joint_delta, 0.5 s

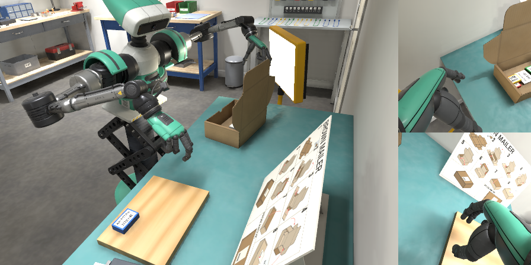R joints 88 84 -64 113 76 -69 29, 525 -369 125, 2 0 -100, 100 1 2, 54, tips 15 12 124, 24 81 125, 6 82 126, -10 40 66, -21 39 59. L joints 40 93 -11 113 108 -62 27, 485 311 187, -2 -43 -90, -100 7 -1, 96, tips 15 12 123, 24 -106 124, 6 -106 125, -10 -40 66, -21 -39 60. Torso joints 189. Base. Camera 972 -897 616, -48 70 -53, 84 54 -5

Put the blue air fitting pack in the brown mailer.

R466565514325633560231500t500500500i500500500m500500500r500500500l500500500 L500500500500499500500500t501501500i500500500m500500500l500500500 B500500500
